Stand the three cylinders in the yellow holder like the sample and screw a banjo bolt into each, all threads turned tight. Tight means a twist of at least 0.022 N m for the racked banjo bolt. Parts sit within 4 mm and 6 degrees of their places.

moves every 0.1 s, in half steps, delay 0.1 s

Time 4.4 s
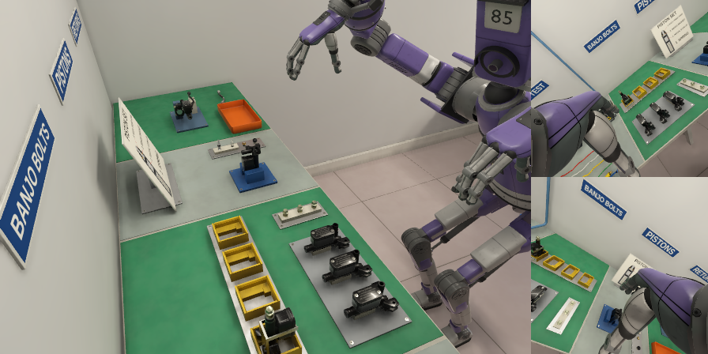C537 R528583464500600500403500475096t515488623i521606624m504606625r487607622e576580526 L588595362500600500597500524096t515512623i521394624m504394625r487393622e660598343

hold
B502502501
B508506502
B517512505
B525519507
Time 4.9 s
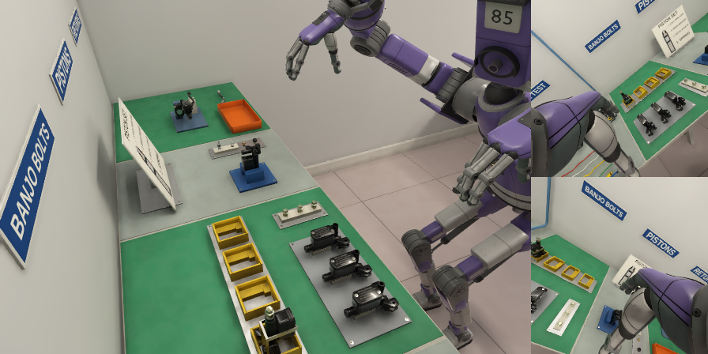C537 R526583462500600500403500475096t515488623i521606624m504606625r487607622e574580525 L587594361500600500597500525096t515512623i521394624m504394625r487393622e659598342

B532524510
B538528511
B542532513
B546536514
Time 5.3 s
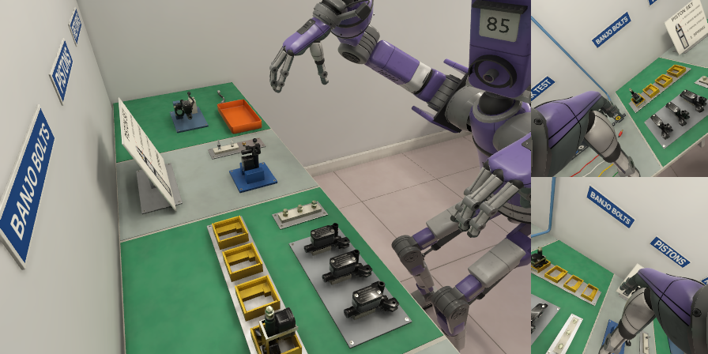C537 R515583444500600500404500472096t515488623i521606624m504606625r487607622e563580509 L579594344500600500596500528096t515512623i521394624m504394625r487393622e652598329

B547536514
B548536514
B546535514
B543533513
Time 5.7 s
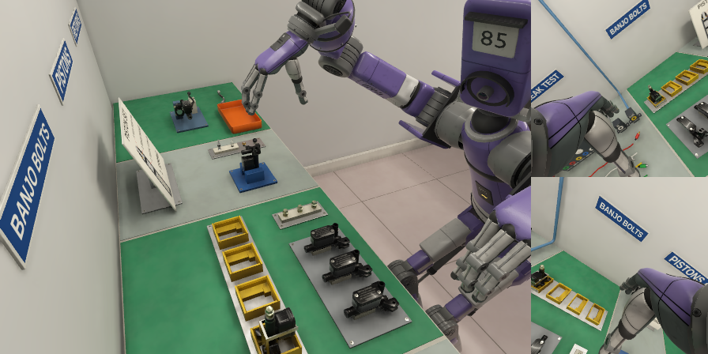C537 R500583416500600500405500468096t515488623i521606624m504606625r487607622e546580484 L568595319500600500595500532096t515512623i521394624m504394625r487393622e643598308

B538529511
B534526510
B526520508
B519514506
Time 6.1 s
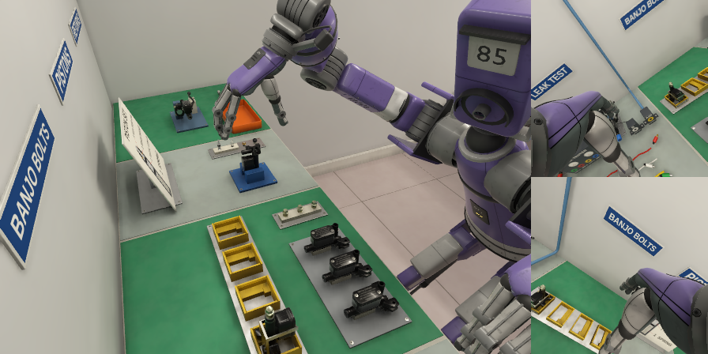C537 R490584394500600500406500465096t515488623i521606624m504606625r487607622e532580463 L561595299500600500594500535096t515512623i521394624m504394625r487393622e635598290

B511508503
hold
hold
hold
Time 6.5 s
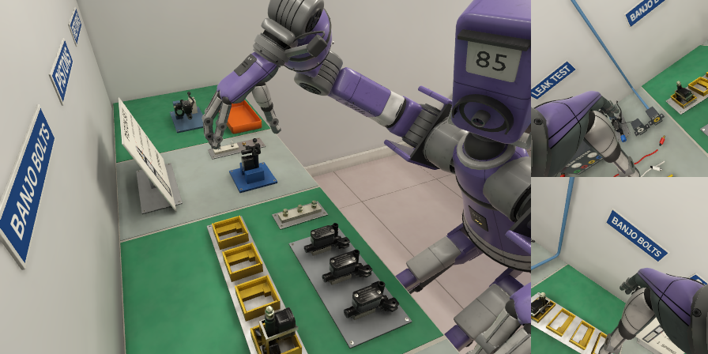C537 R487584388500600500407500464096t515488623i521606624m504606625r487607622e528580455 L559595294500600500593500536096t515512623i521394624m504394625r487393622e633598284

hold
hold
hold
hold
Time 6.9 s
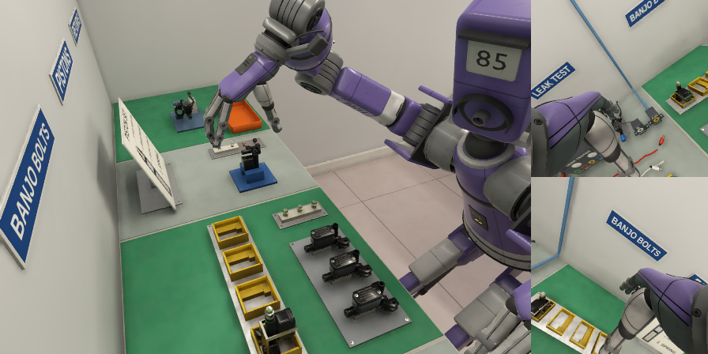C537 R488583389500600500407500464096t515488623i521606624m504606625r487607622e528580456 L559595295500600500593500536096t515512623i521394624m504394625r487393622e633598284

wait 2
Li501500500m501500500r500516501
Li502500500r500543492
Li502500500m502500500r502562465
Lr503548448
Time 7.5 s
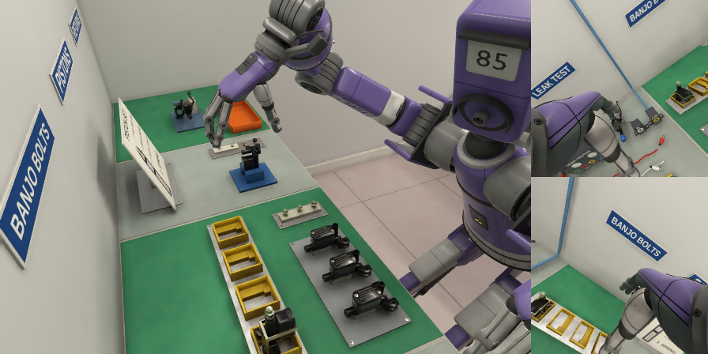C537 R488583389500600500407500464096t515488623i521606624m504606625r487607622e528580456 L559595295500600500593500536096t515512623i522395624m505394625r487425619e633598284

hold
hold
Lr500501493
Lt500499500i501505501m500502500r500500495
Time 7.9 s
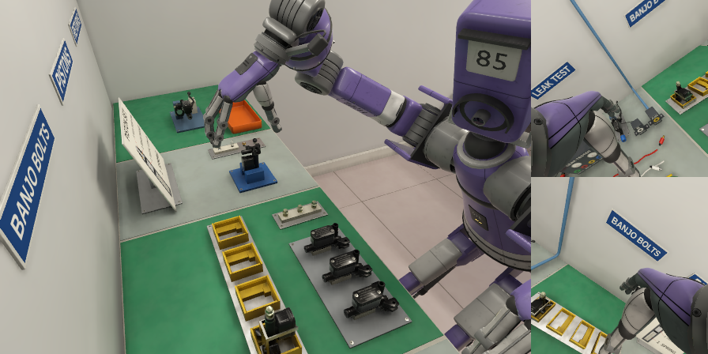C537 R488583389500600500407500464096t515488623i521606624m504606625r487607622e528580456 L559595295500600500593500536096t515512623i523394624m506394625r490460570e633598284

L495512514506510498500t500493501i501510501m500507500
L489528531512524495500t500489501i500514501m500512500r500499498e488520495
L483538540514532495500t500486501i500512500m500512500e490522495
L482540544514534495500t500487500i500511500m500512500
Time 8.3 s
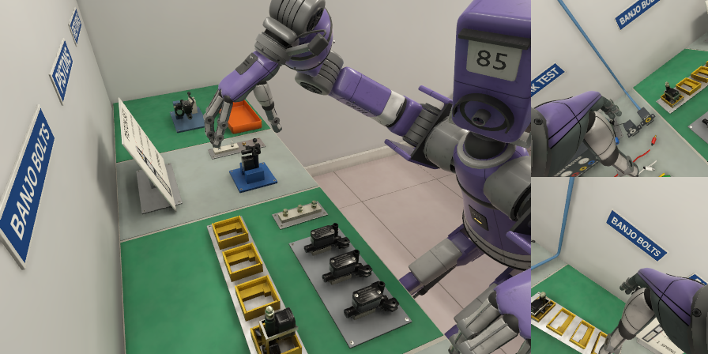C537 R488583389500600500407500464096t515488623i521606624m504606625r487607622e528580456 L558599299503600505597496525084t515504624i524407626m506403625r490460566e632599284

L484538544513532493500t500488500i500504500m500512500
L483536542515532493500t500494500i500505500m500505500
L483538542515532493500t500495500i500504500m500505500
L484538544516532495500t500494500i500503500
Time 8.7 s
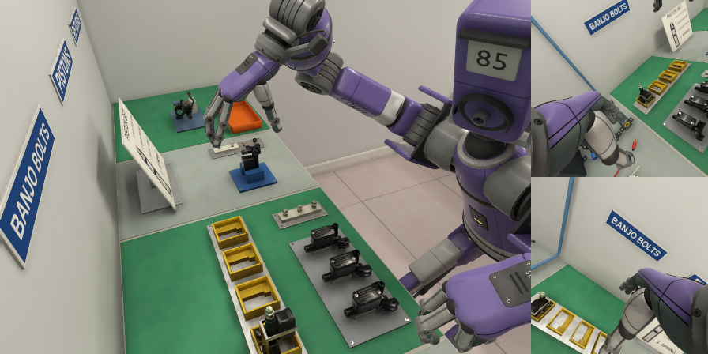C537 R488583389500600500407500464096t515488623i521606624m504606625r487607622e528580456 L555607309510599514600490500061t515491624i524415626m506414625r490460566e630603283

L484538544516532495500t500499500m500501500
L483538542516532495500t500496500i500503500m500502500
L481538542515532493500t500501500i500501500
L482538544513532493500
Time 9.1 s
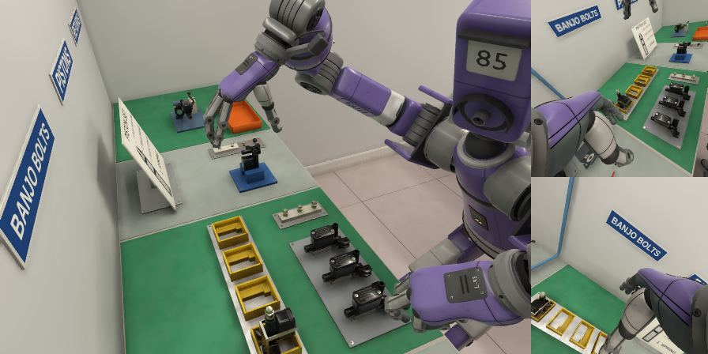C537 R488583389500600500407500464096t515488623i521606624m504606625r487607622e528580456 L551615319519596521596487474055t515487624i524418626m506417625r490460566e626606283

L484538544514532495500i500499500
L484540544516532495500e468512505
L482540544515532493500e464510503
L481538542515530493500
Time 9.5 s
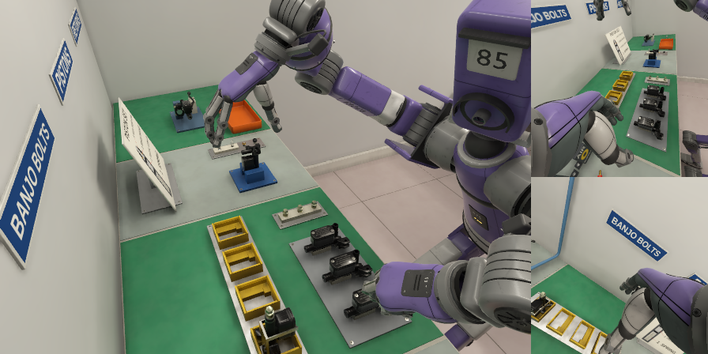C537 R488583389500600500407500464096t515488623i521606624m504606625r487607622e528580456 L548623328529592526586486451055t515488624i524418626m506418625r490460566e618609283

L482538544516532495500
L482538546514532495500
L484540546514532495500
L484540544515532493500
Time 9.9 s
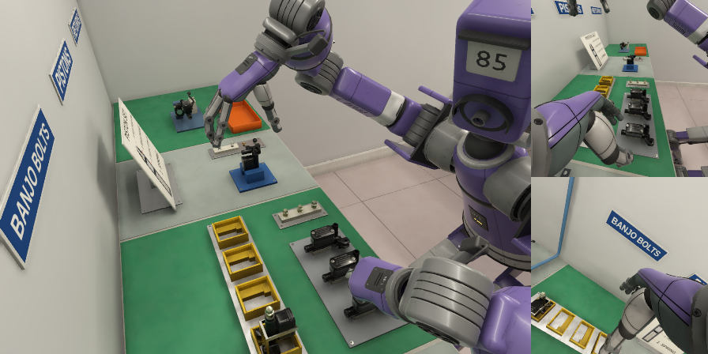C537 R488583389500600500407500464096t515488623i521606624m504606625r487607622e528580456 L545631338540588527571489430056t515488624i524418626m506418625r490460566e608612285

L484538544515532493500
L482540546514532495500
L484542546514532495500
L488548545513532493500
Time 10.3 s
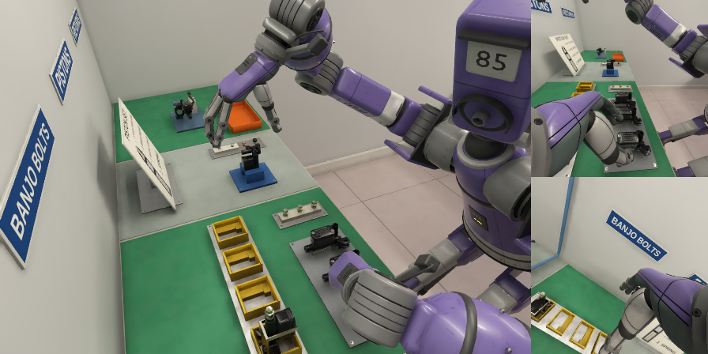C537 R488583389500600500407500464096t515488623i521606624m504606625r487607622e528580456 L541640347550583525552495415056t515488624i524418626m506418625r490460566e596618290

L495554541512526495500e462528525
L503556532508518497500
L505538518504508498500
L504518506
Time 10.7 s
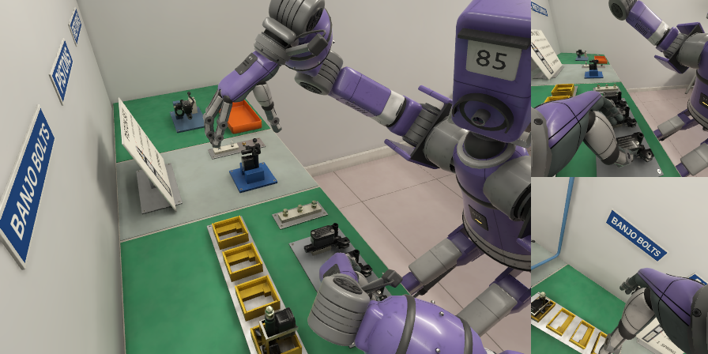C537 R488583389500600500407500464096t515488623i521606624m504606625r487607622e528580456 L541651355557579522536500407056t515488624i524418626m506418625r490460566e588625296

hold
hold
L508520503500500502500t500498500i500502500m500502500
L515542509t500495500i500505500m500505500
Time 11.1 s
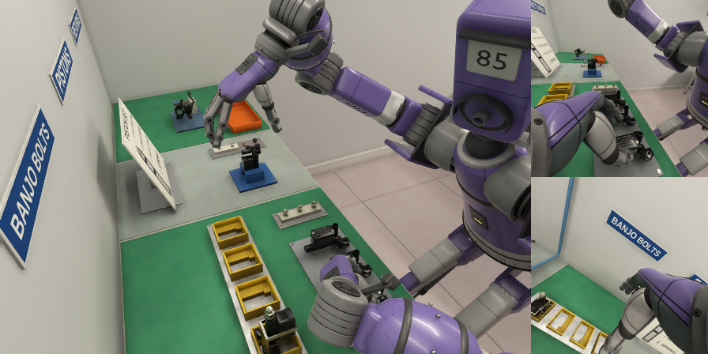C537 R488583389500600500407500464096t515488623i521606624m504606625r487607622e528580456 L541652355558579522536500407055t515488624i524418626m506418625r490460566e588626296

L517548509
L516542505t500495500i500505500m500505500
L512530505t500496500i500505500m500505500
L508522503t500496500i500505500m500505500
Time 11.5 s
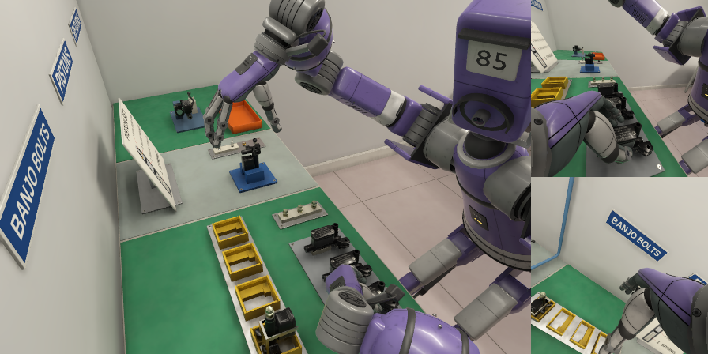C537 R488583389500600500407500464096t515488623i521606624m504606625r487607622e528580456 L545662357557579522536500407044t515483624i524424626m506424625r490460566e591631295

L506514501t500496500i500506500m500505500
L504508502t500496500i500506500m500505500
Lt500496500i500506500m500505500
Lt500496500i500506500m500499500
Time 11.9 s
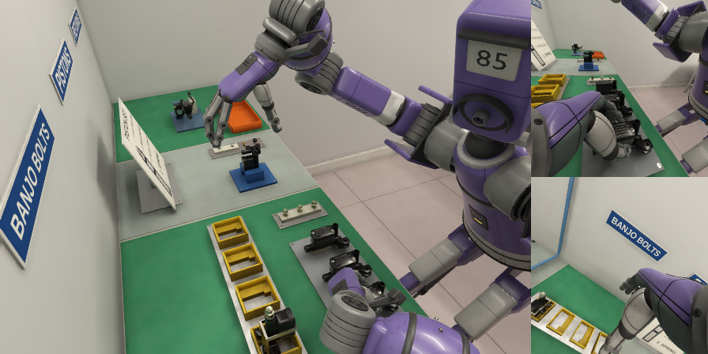C537 R488583389500600500407500464096t515488623i521606624m504606625r487607622e528580456 L546664358557579522536500407033t515478624i524431626m506430626r490460566e592633294

Lt499500500i500506500
Li500506500
Lt500491498i499505498m500506498r500500499
Lt502480495i499507497m500511497r500500497
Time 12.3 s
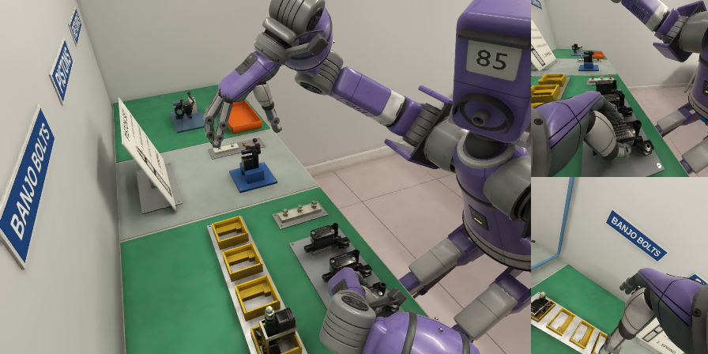C537 R488583389500600500407500464096t515488623i521606624m504606625r487607622e528580456 L546664358557579522536500407032t515479625i524436626m506428625r490460566e592633294

L498494498t503473492i498510496m500514496
L494464499498502504500t503475493m500511497r500500497e494476499
L488434499497502508500i498512496m500512496r500500497e492460497
L478434500492500519500
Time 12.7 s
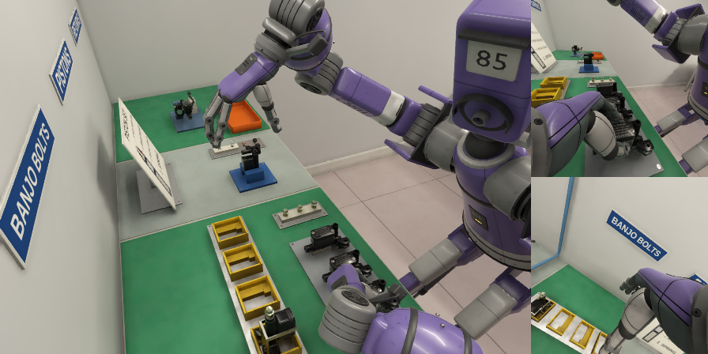C537 R488583389500600500407500464096t515488623i521606624m504606625r487607622e528580456 L545659357556580521535500406028t515476624i524435625m506431625r490460562e591631294

L472452500488500529500r500500497
L468470501487500535500
L468484501487500537500r500499497
L470488500487500537500
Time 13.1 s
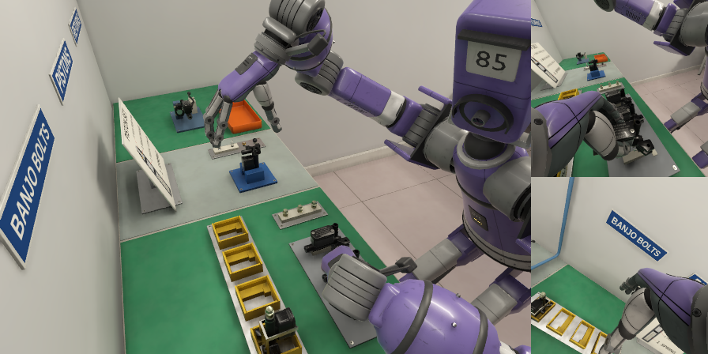C537 R488583389500600500407500464096t515488623i521606624m504606625r487607622e528580456 L538651357537592514535500406028t515476624i524435625m507432625r490460559e590624294

L470490500487500537500
L470492502487500535500t503476493r500499498
L468492503487500537500e508484495
L468492505487500537500
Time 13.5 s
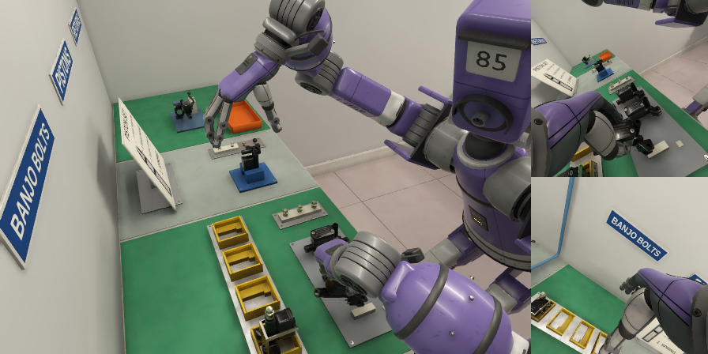C537 R488583389500600500407500464096t515488623i521606624m504606625r487607622e528580456 L531649357511599504535500406028t515476624i524435625m507432625r490458556e591621293

L467492509485498537500
L467494511485498535500
L465494513487500535500
L465496513487500535500
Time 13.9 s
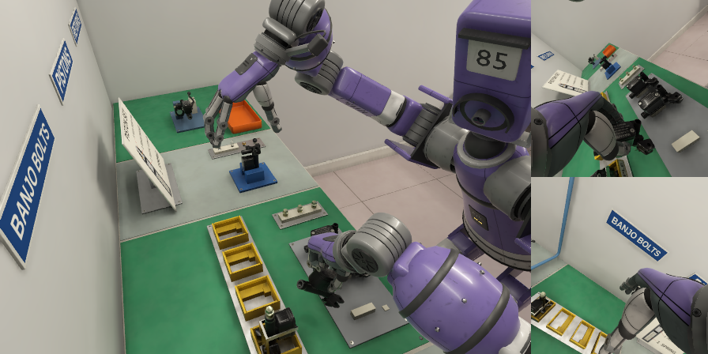C537 R488584389500600500407500464096t515488623i521606624m504606625r487607622e528580456 L523648358487599495536500407028t515476624i524435625m507432625r490458556e591619293

L465496515487500537500
L465496519487500537500
L464498521485500537500
L461498519485500535500e485500509
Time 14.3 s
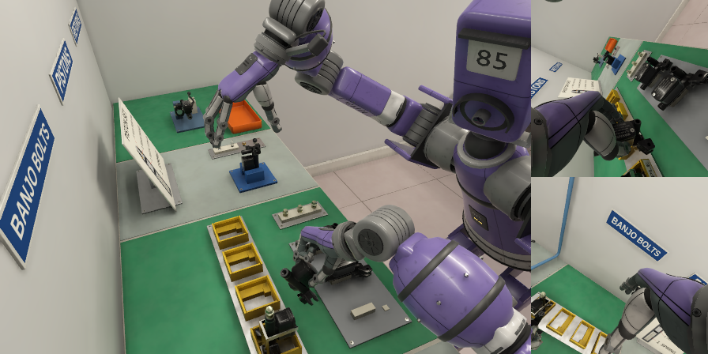C537 R488583389500600500407500464096t515488623i521606624m504606625r487607622e528580456 L514647362458589484536500407028t516476624i524435625m507432625r490458556e590619294

L460498521487500535500e485504509
L462498521487500535500
L462500521487500537500
L453510520487500535500
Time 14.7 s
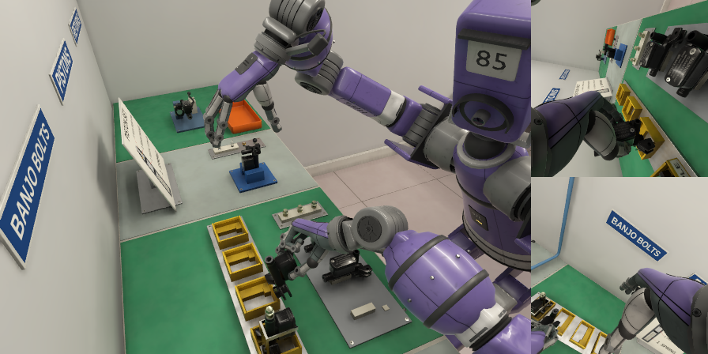C537 R488583389500600500407500464096t515488623i521606624m504606625r487607622e528580456 L504647366437574476536500407027t516476624i524435625m507432625r490458556e587621296

L449520512487500533500
L456530504490500521500
L470530496497500510500
L483520493
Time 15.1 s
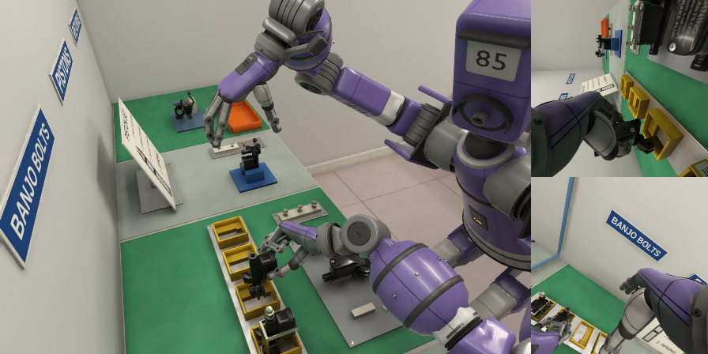C537 R487583389500600500407500464096t515488623i521606624m504606625r487607622e528580456 L494651368424558471536500407027t516476624i524435625m507432625r490458556e583628300

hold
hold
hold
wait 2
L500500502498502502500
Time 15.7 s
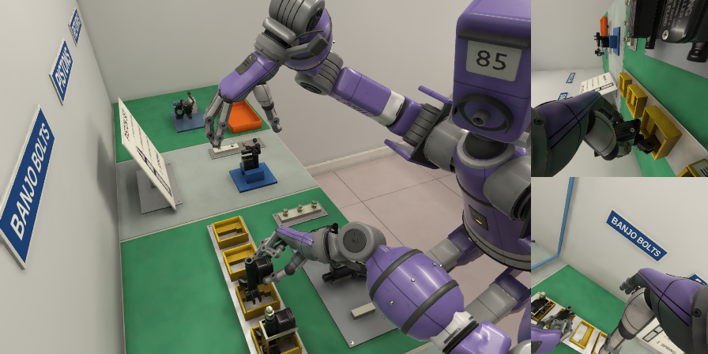C537 R488583389500600500407500464096t515488623i521606624m504606625r487607622e528580456 L493653367424558471536500407027t516476624i524435625m507432625r490458556e583630300

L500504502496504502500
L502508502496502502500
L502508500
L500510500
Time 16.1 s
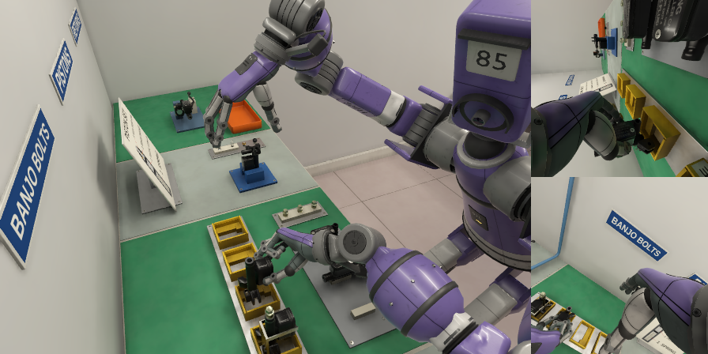C537 R488583389500600500407500464096t515488623i521606624m504606625r487607622e528580456 L493654367422556471534499406027t516476624i524435625m507432625r490458556e583630300

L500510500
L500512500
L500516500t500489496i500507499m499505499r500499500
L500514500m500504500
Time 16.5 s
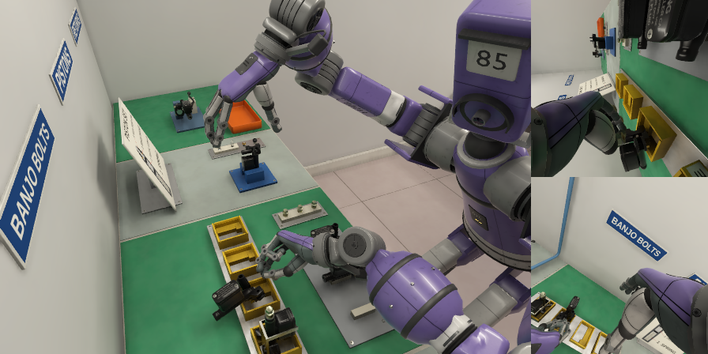C537 R488583389500600500407500464096t515488623i521606624m504606625r487607622e528580456 L493656367422556471535499406000t517455619i522445622m506443621r490458556e583632300

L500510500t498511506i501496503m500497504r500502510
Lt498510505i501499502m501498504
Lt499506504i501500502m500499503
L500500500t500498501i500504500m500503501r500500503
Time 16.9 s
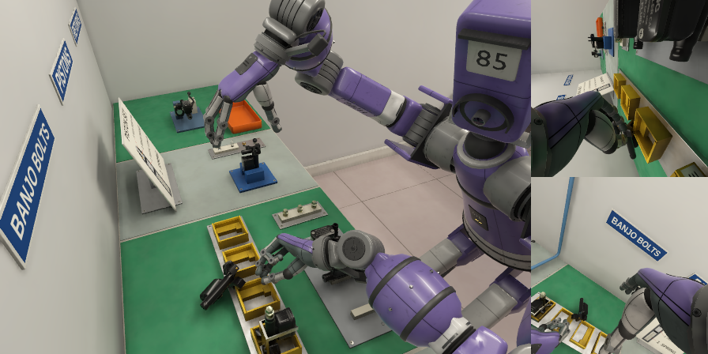C537 R488583389500600500407500464096t515488623i521606624m504606625r487607622e528580456 L493658367422556471535499406004t515462623i523443625m506442624r490460563e583633301

Li500505500m500505500
L500484498500498498500t500505500i500493500m500495500
L500448496500496494500t500512500i500486500m500488500
L500422494499492488500t500518500i500484500m500482500
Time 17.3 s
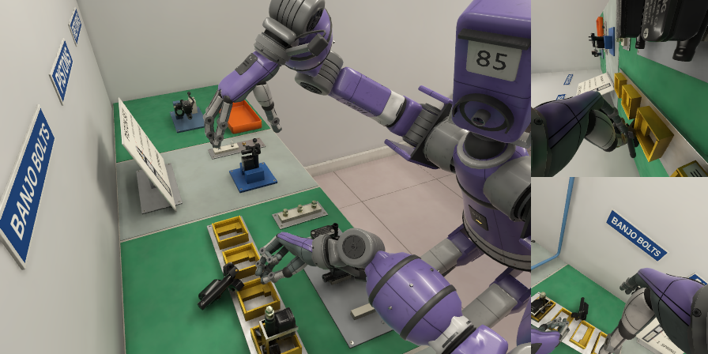C537 R488583389500600500407500464096t515488623i521606624m504606625r487607622e528580456 L493655367423557470536499407006t515464624i524444625m506443625r490460566e583633301

L501432488496486480500t500519500i500481500m500481500
L501448484496482472500t500519500i500481500m500482500
L501462482496480470500t500514500i500484500m500486500
L501472482496480472500t500509500
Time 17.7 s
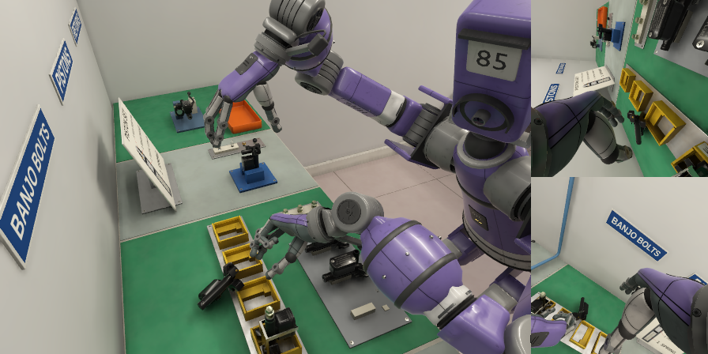C537 R488583389500600500407500464096t515488623i521606624m504606625r487607622e528580456 L493643364434565462543492410046t515483624i524423626m506422625r490460566e578620303

L501478482496480472500
L501480482496480472500
L501482482496480472500
L501484484496480472500
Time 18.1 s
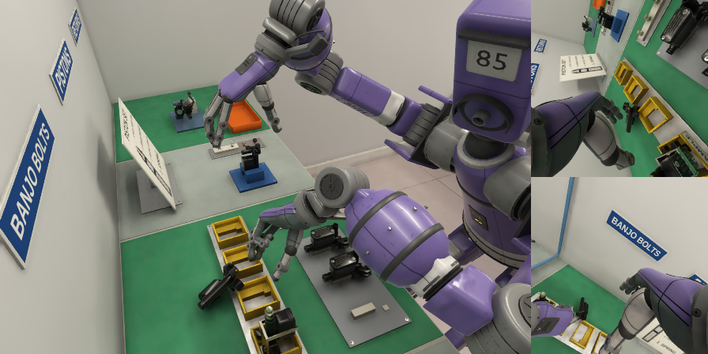C537 R488583389500600500407500464096t515488623i521606624m504606625r487607622e528580456 L494638360458576451553477419063t515492624i524414626m506414625r490460566e573611308

L499482482496480472500
L499482482496480472500e481464534
L499484482496480472500
L501484482496480472500
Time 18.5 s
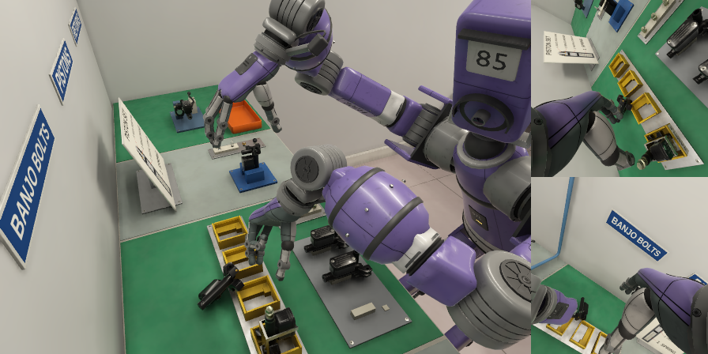C537 R488583389500600500407500464096t515488623i521606624m504606625r487607622e528580456 L495634355483581444559463428063t515493624i524414626m506414625r490460566e568604315

L501484482496480472500
L498484480496480472500
L498486480496480472500
L499488484496484476500
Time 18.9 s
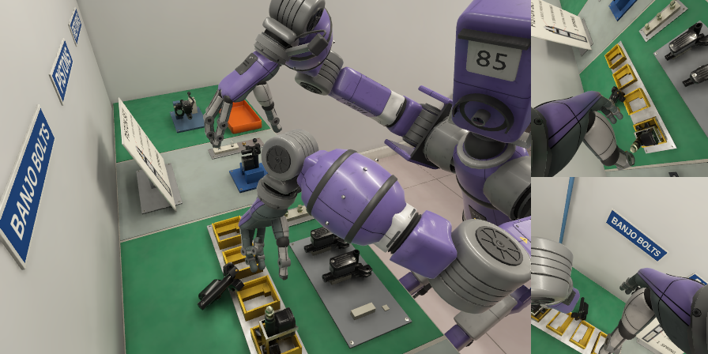C537 R488583389500600500407500464096t515488623i521606624m504606625r487607622e528580456 L496631351509580441559448438064t515493624i524414626m506414625r490460566e564599324

L499492492497492488500
hold
hold
hold
hold
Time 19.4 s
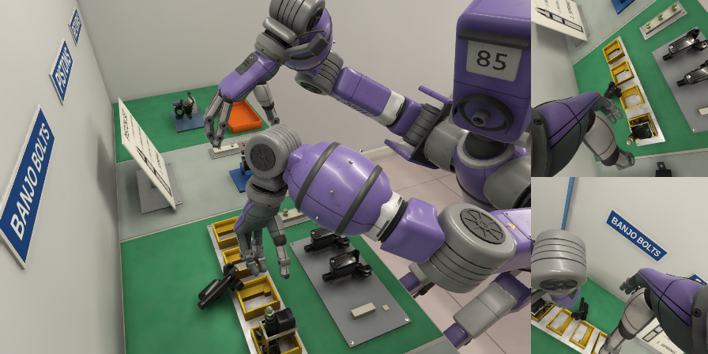C537 R488583389500600500407500464096t515488623i521606624m504606625r487607622e528580456 L497629349518578440558443442064t515493624i524414626m506414625r490460566e562597330

B500497500
B500494500
B500490500
B500486500
B500483499
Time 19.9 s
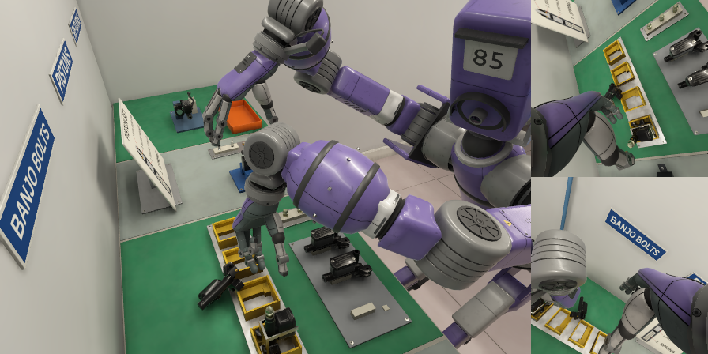C537 R487583390500600500407500464096t515488623i521606624m504606625r487607622e527580458 L496629351518578441558443442064t515493624i524414626m506414625r490460566e561597333

B500479499
B500476499
B500474500
B500471500
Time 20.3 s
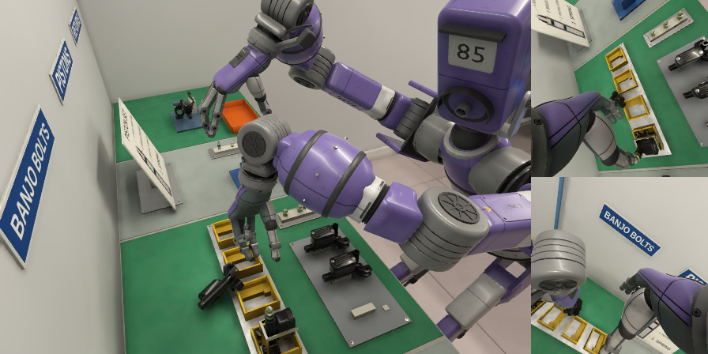C537 R484583400500600500407500464096t515488623i521606624m504606625r487607622e524580466 L492629360518578440558443442064t515493624i524414626m506414625r490460566e558597341

B500469500
B501466499
B501464499
B500462499
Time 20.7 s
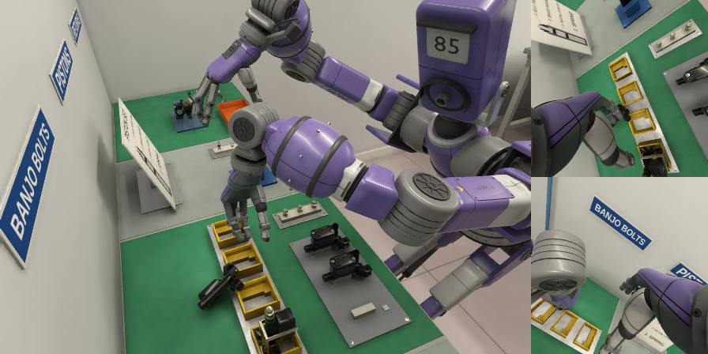C537 R480583410500600500407500464096t515488623i521606624m504606625r487607622e519580479 L488629370518578440558443442064t515493624i524414626m506414625r490460566e553597353

B500462499
B500462499
B500461499
B500460499
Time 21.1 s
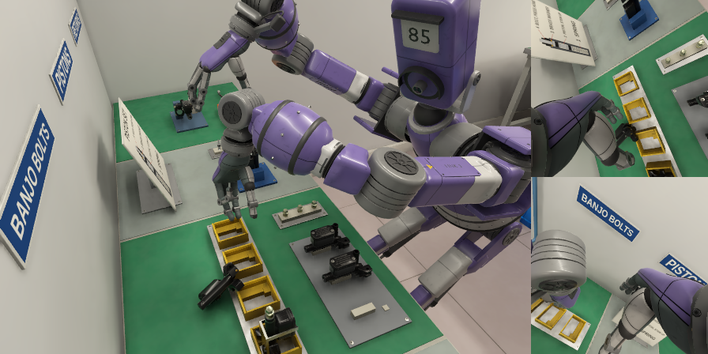C537 R473583428500600500406500465096t515488623i521606624m504606625r487607622e514580494 L482629388518578440558443442064t515493624i524414626m506414625r490460566e546597369

B500461499
B500462500
B500463500
B501464499
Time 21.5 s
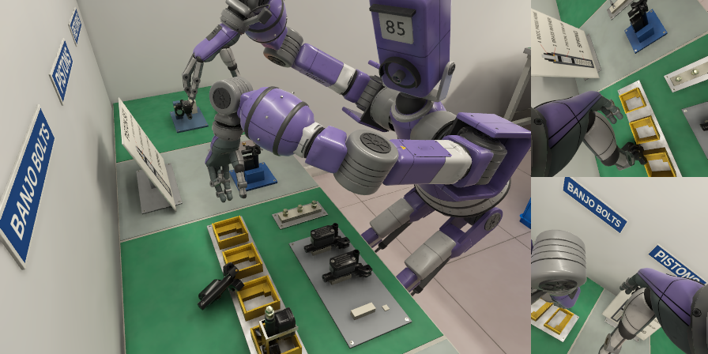C537 R468583442500600500406500465096t515488623i521606624m504606625r487607622e508580510 L476629402518578440558443442064t515493624i524414626m506414625r490460566e540597385

B501466499
B500468499
B500471499
B500473499
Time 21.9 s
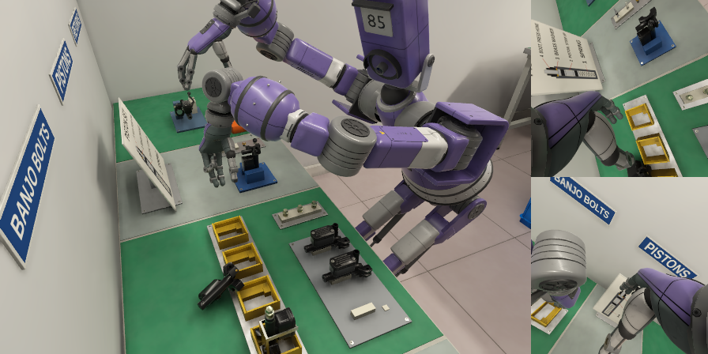C537 R461584458500600500406500465096t515488623i521606624m504606625r487607622e503580524 L470630418518578440557443442064t515493624i524414626m506414625r490460566e535597398

B500476500
B500478500
B500482500
B500485500
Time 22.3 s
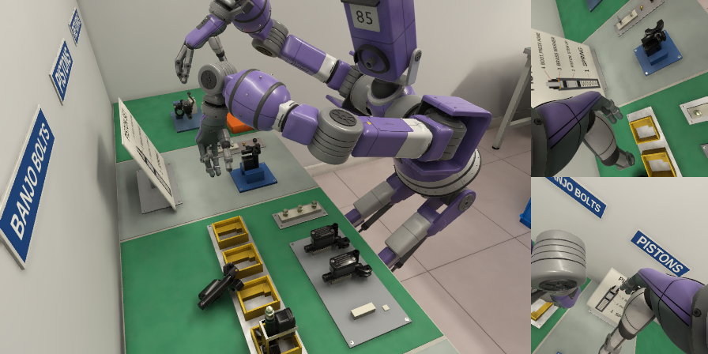C537 R458583468500600500406500465096t515488623i521606624m504606625r487607622e499580534 L466629429517578440557443442064t515493624i524414626m506414625r490460566e531597409

B500489500
B500493499
hold
hold
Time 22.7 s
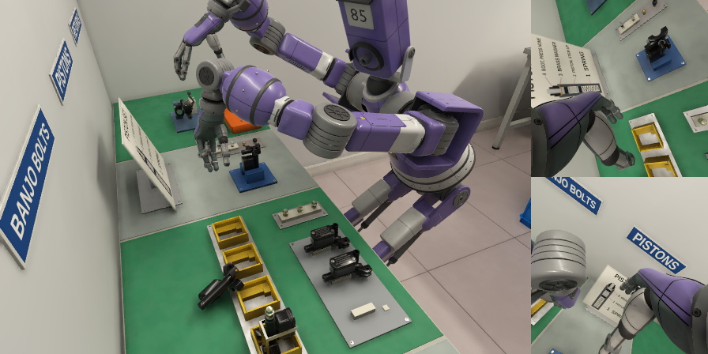C537 R456583473500600500406500465096t515488623i521606624m504606625r487607622e497580539 L464629433517578440557443442064t515493624i524414626m506414625r490460566e529597414

hold
L497510462
L494522424498502500500
L492528406498504502500
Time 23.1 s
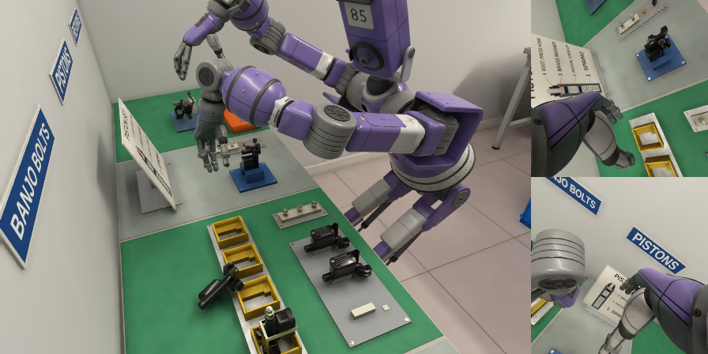C537 R456583473500600500406500465096t515488623i521606624m504606625r487607622e497580539 L464630431517578440557443441064t515493624i524414626m506414625r490460566e530598412

L492524408
L492524408500502502500
L492524408498504500500
L492528408
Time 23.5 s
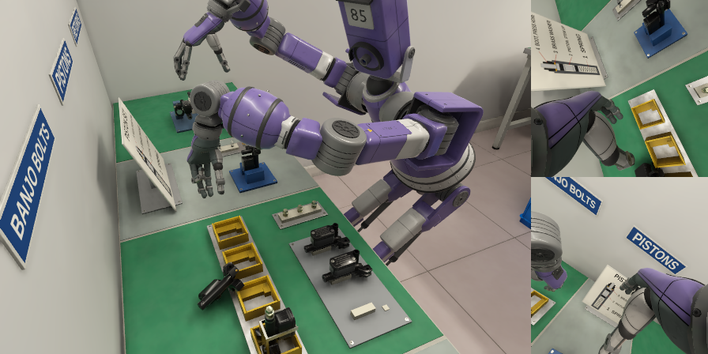C537 R456583473500600500406500465096t515488623i521606624m504606625r487607622e497580539 L462636411515578439557443441064t515493624i524414626m506414625r490460566e533602403

L495530412498502502500e512508475
L497538412498502502500
L497546420
L500560432500502502500
